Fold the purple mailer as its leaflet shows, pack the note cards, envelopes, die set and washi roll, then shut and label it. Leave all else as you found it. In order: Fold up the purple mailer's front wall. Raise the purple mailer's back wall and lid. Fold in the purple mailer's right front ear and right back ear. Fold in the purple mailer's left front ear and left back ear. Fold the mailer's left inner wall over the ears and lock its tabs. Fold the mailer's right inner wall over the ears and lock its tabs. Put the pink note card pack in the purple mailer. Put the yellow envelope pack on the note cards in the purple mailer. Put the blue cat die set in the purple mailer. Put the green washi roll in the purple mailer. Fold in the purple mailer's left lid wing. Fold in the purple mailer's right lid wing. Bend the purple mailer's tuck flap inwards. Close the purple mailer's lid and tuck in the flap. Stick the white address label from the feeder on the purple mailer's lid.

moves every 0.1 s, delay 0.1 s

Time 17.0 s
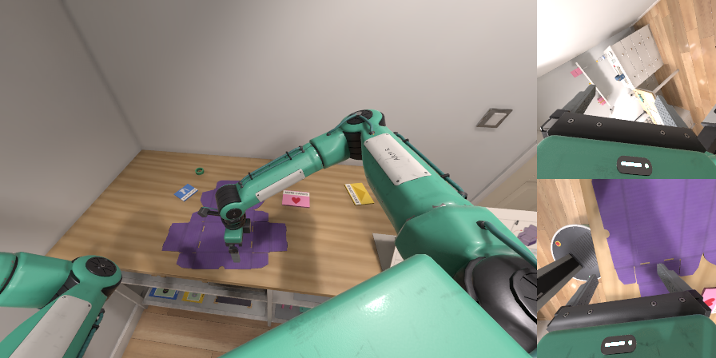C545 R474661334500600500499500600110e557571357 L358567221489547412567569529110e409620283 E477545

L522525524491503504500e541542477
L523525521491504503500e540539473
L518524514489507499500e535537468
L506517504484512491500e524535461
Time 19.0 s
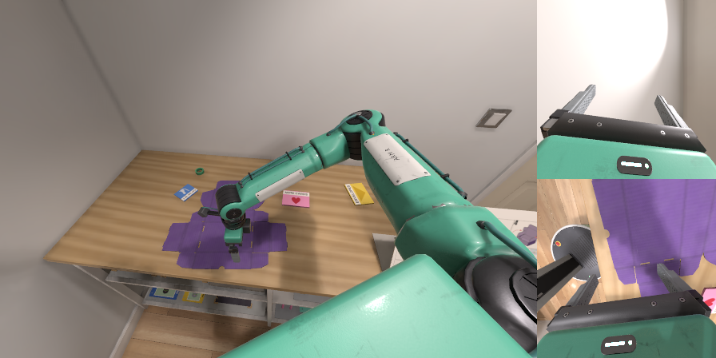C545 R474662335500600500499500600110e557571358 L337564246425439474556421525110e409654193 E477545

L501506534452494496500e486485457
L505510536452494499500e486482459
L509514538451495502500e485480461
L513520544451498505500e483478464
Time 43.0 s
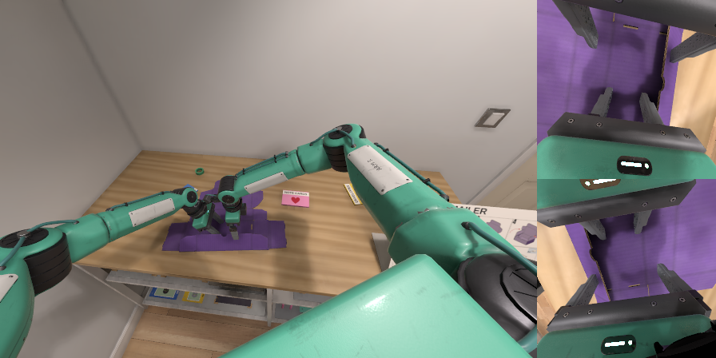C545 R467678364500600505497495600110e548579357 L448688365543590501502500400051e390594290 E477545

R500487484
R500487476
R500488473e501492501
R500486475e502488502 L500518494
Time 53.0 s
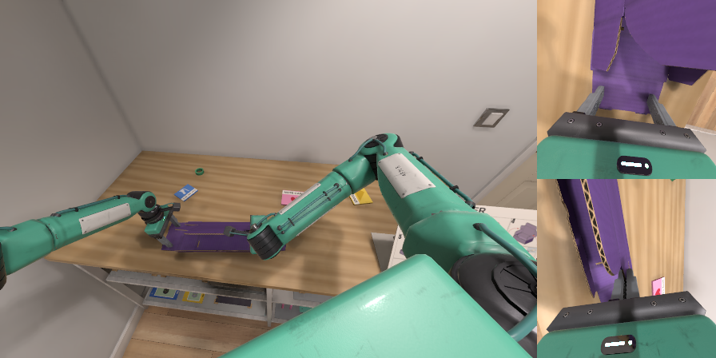C544 R485662351479576562500437578002e572585356 L402688358520598500500500400080e373586282 E477545

R498502512486499500500
R498499516483499500500
R498498519481500500500
R498496520480500500500
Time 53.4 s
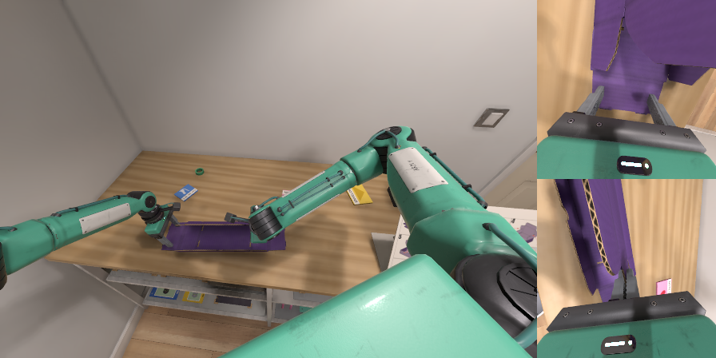C544 R485660356479588542499457590002e578578356 L402688358520598500501500400080e373586282 E477545

R498495521480500499500
R498495521480500499500e506480501
R498497521481501500500e503484501
R498498521482501500500
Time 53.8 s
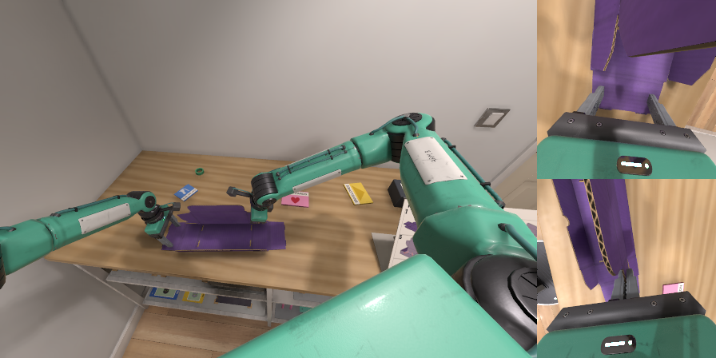C544 R485656362479596518499481598002e582569356 L402688358520598500501500400080e373586282 E477545

R498500521482500500500
R499501522482500500500
R499502522482501500500
R499502523482501499500
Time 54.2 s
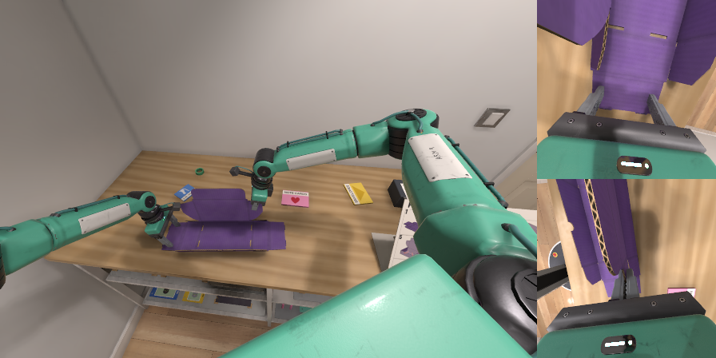C544 R485654371479597488499512599002e581569356 L402688358520598500501500400080e373586282 E477545

R499503530483501499500
R499505537485500500500
R499508532489500500500
R500510521495501499500
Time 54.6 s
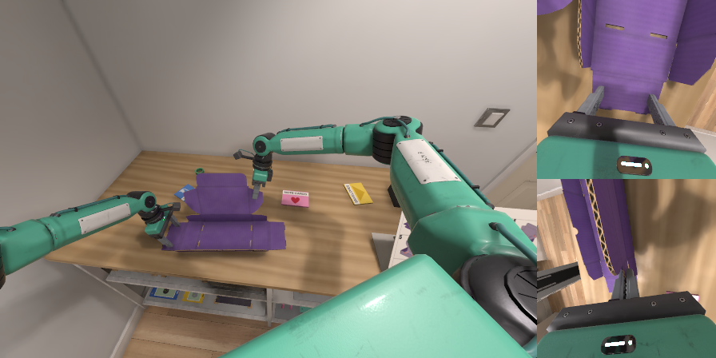C544 R484653382479593469498531595002e573575357 L402688358520598500501500400080e373586281 E477545

R503510509500501500500
R509511502503501501540e511499498
R519514497506501503540
R527512495509502504540
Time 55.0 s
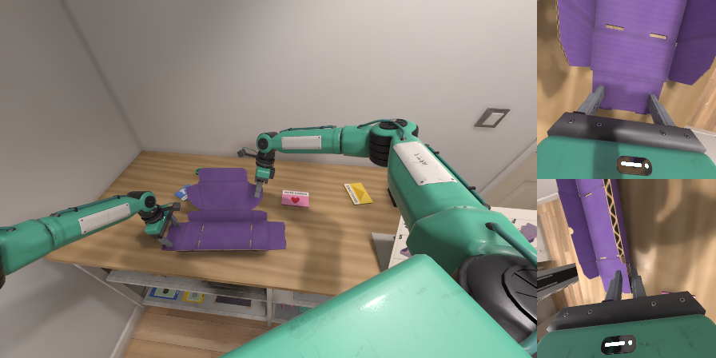C545 R488657383476593472499528596038e578575356 L403688358520598500502500400080e373586281 E477545

R532513487511502505540
R532516478512502504540
R522517467510504502540
R509518458507506499524e520497491
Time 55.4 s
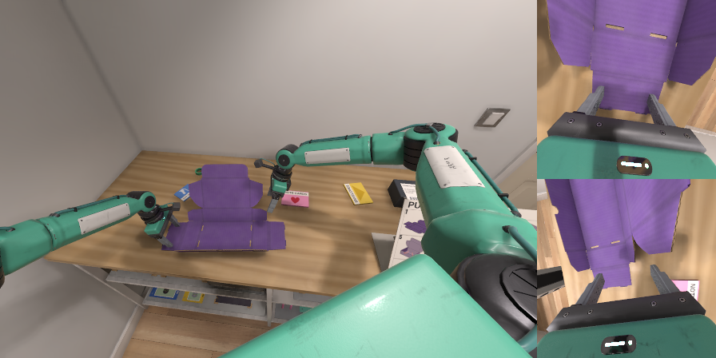C544 R501664372470595490503511599110e596575349 L402688358520598500501500400080e372586281 E477545

R501519452505507497500
R499519451505507496500
R499519452505507496500
R499517457505507497500
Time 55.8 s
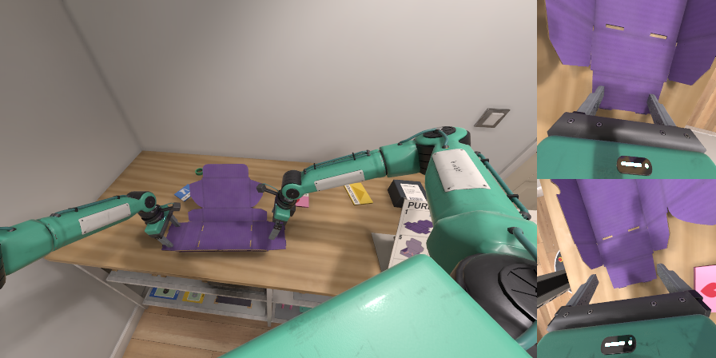C544 R502672351474597501514503599110e599577348 L402689358520598500502500400080e373586281 E477545

R499514468503506498500
R499509480502504498500
R499504491
R499502498
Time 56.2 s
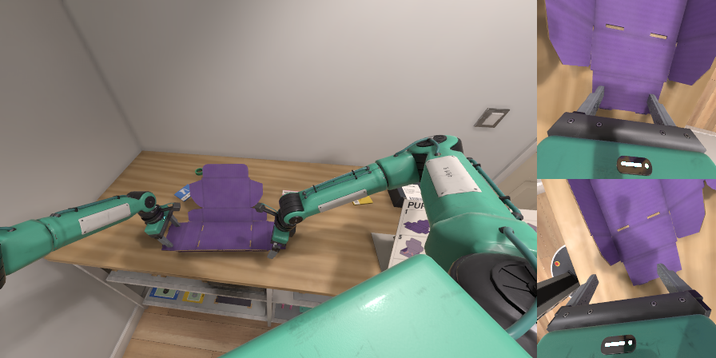C544 R502674343476597505518499598110e598581347 L402689358520598500502500400080e373586281 E477545

hold
hold
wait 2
R498501503
hold
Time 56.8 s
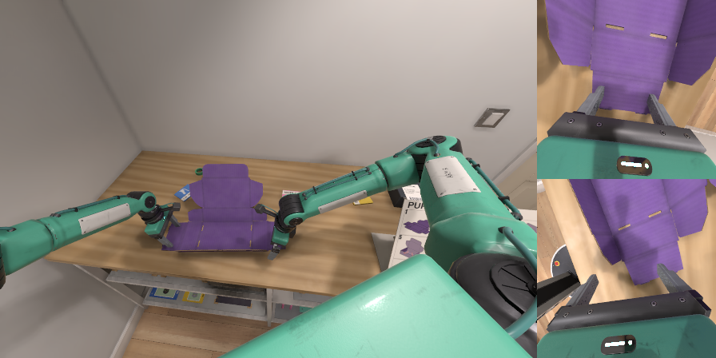C544 R502675344476597505518500598110e598581347 L402689358520598500502500400080e373586281 E477545

R498501502
hold
hold
R497506501
R494512502e492504503
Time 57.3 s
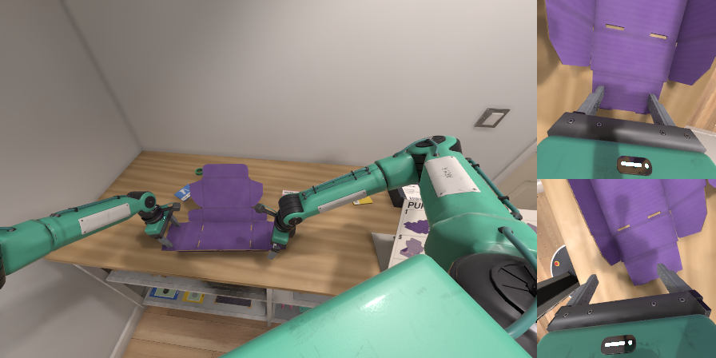C544 R502675344476597505518500598110e598581348 L402689358520598500502500400080e373586281 E477545

R490522503499502500500e486511504
R488527506e484514504
R491521514500503502500
R495509524502503505500
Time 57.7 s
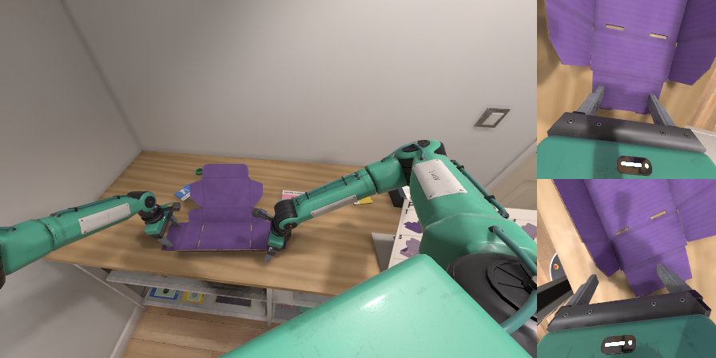C544 R498685348474596505522500598110e593586349 L403688358520598500502500400080e373586281 E477545

R497503530502505507500
R497502532502507507500
R496502534502509507500
R495502534503509508500
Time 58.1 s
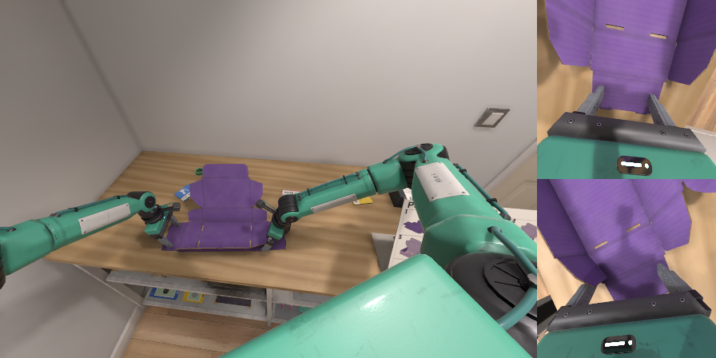C544 R497685361465593511532500595110e595587347 L402688358520598500502500400080e373586281 E477545

R497502532502503507500e502497500
R499501529502494506500
R500500526502485505500
R503501521501479504500
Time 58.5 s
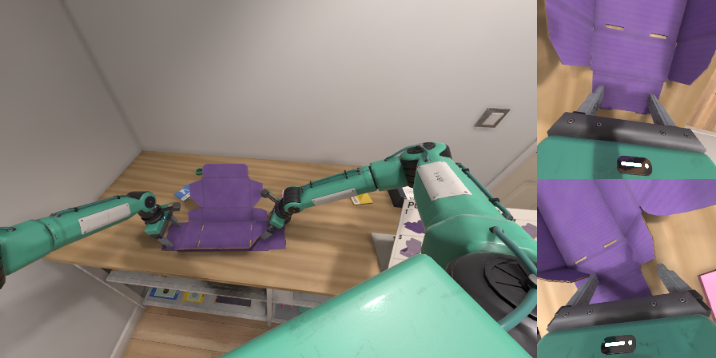C544 R497685372456589509520500598110e595584348 L402688358520598500502500400080e373586281 E477545

R502500514501477503500
R499500506500476502500
R497501500500476502500
R497501498500477501500
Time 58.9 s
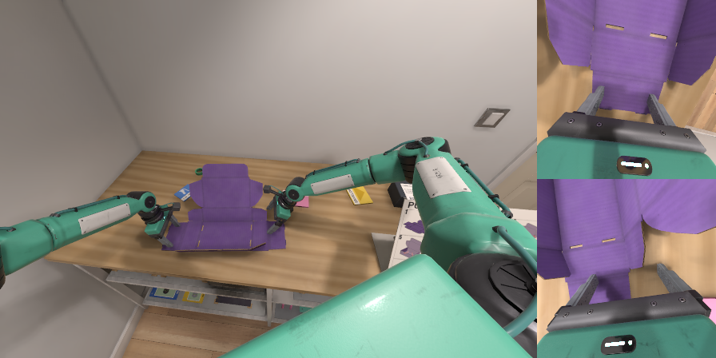C544 R497685374452588495490500599110e594584349 L402688358520598500502500400080e373586281 E477545

R498501488500484500500
R498499476500492499500
R499498469501495496500
R498495469502494494500e497487505
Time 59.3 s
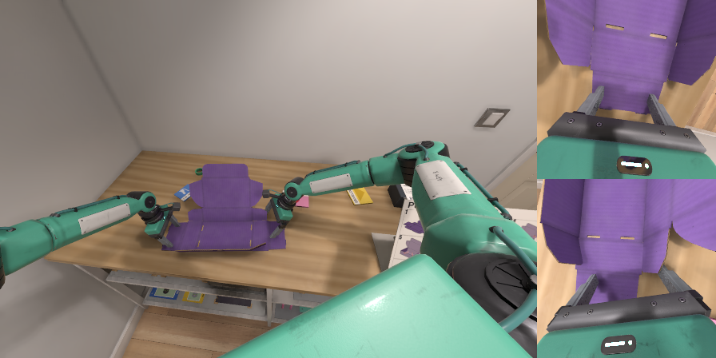C544 R497684364457589488472500596110e594584348 L402688358520598500502500400080e373586281 E477545

R496494472502491491500e488485509
R495494474503489489500
R493493478504489488500
R492494481505491487500
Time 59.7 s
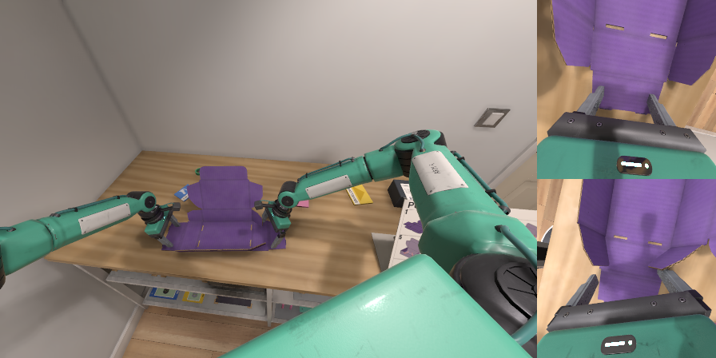C544 R496682354470595488460500592110e589578352 L402688358520598500502500400080e373586281 E477545

R488495489505502487500
R484497497504514487496
R486498507505514488500
R490499515506507490480e471493508
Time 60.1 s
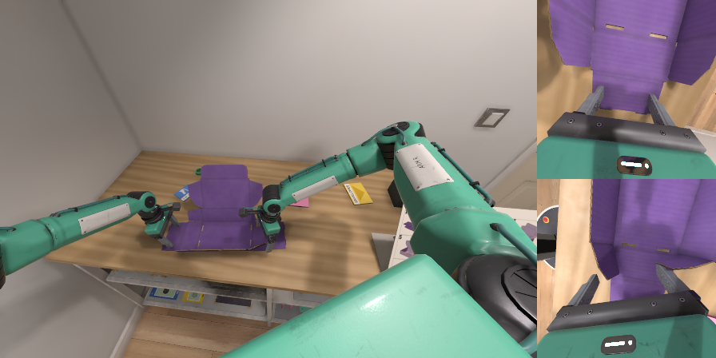C544 R492680352488599497471499596106e577576356 L402688358520598500502500400080e373586281 E477545

R490499516505507492500e475495506
R487500514504513493480e476501504
R482502510503515495500e474504503
R477504506502514497493
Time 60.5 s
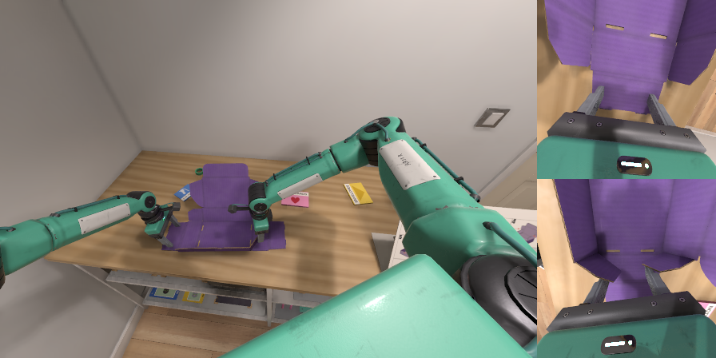C544 R486680358498600505488495599060e566576358 L402689358520598500502500400080e373586281 E477545

R473506503501511498500
R472507502500507499500
R475508501500504500500
R480508501500502500515
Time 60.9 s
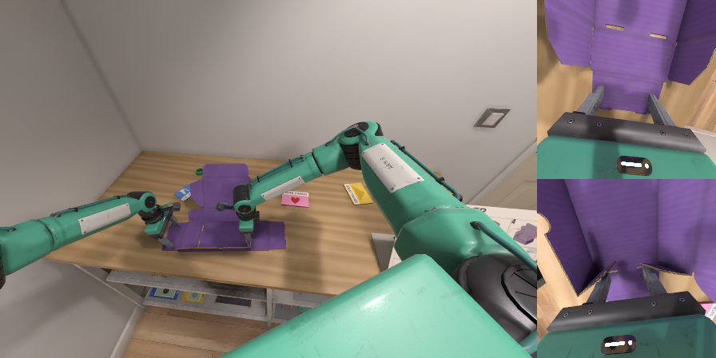C544 R476682358500600505498495600060e555579358 L402689358520598500502500400080e373586281 E477545

R485508501500501500500
R488507500500500500527
R491506500
R494504501
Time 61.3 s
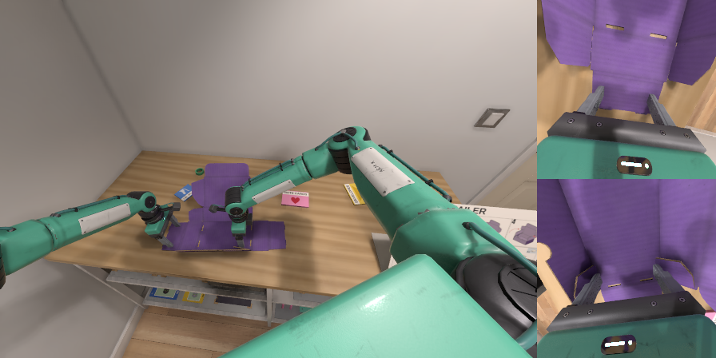C544 R471685358500600505498495600097e550582358 L402689358520598500502500400080e373586281 E477545

R498502502
R502501502499500500490
R508501502499500500490
R514502501500500500490e513496501
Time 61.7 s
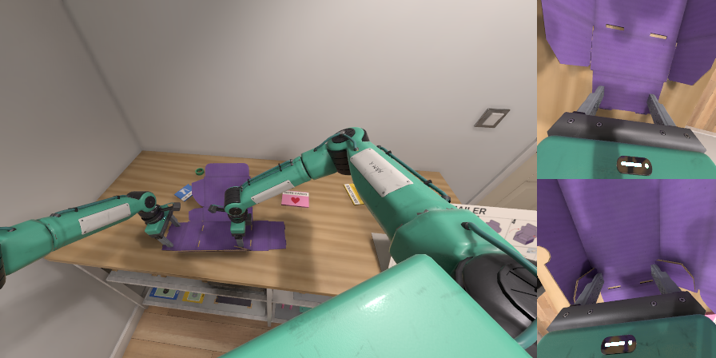C544 R473685358500600505498495600086e552582358 L403689358520598500502500400080e373586281 E477545

R519502501500500502477e520495501
R523501501500500503476e525494501
R525496502499500503500
R525490502498500503540
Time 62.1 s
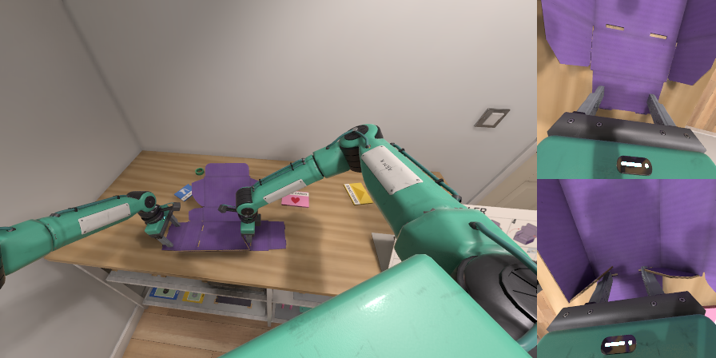C544 R483683358496600505499495600054e562579358 L402688358520598500502500400080e373586281 E477545

R522478504495500502540
R518466505493500500540
R512466505493500500526
R507478503495500499500
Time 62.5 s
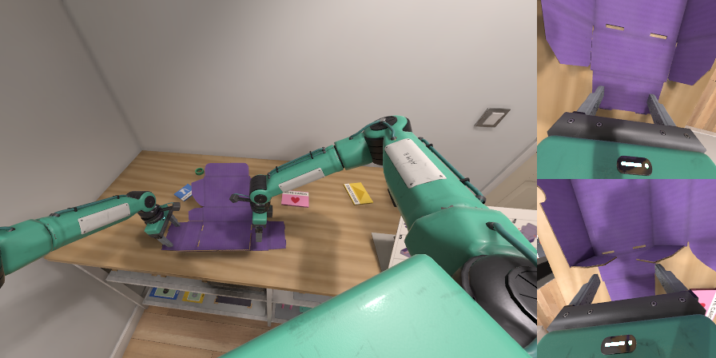C544 R490672360494600497499503600110e574572357 L402688358520598500502500400080e373586281 E477545

R503490502497500499500
hold
hold
hold
R495498504498500499500
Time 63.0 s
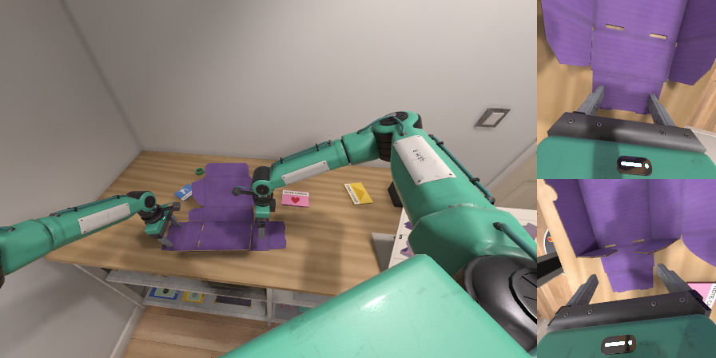C544 R491669360495600495499505600110e575571357 L402688358520598500502500400080e373586281 E477545

R490495507496500498500
R481491512494499497500e479497504
R477490515492499496500e471497505
R483500510494499497500
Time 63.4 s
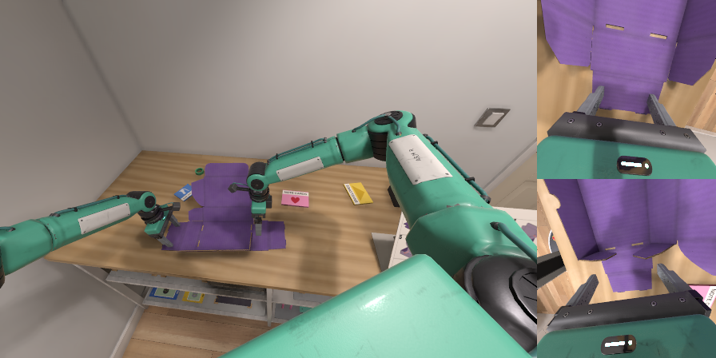C544 R486666363498599488498512599110e567571359 L402689358520598500502500400080e373586281 E477545

R493513503
R499516496
R499511492
R498508486
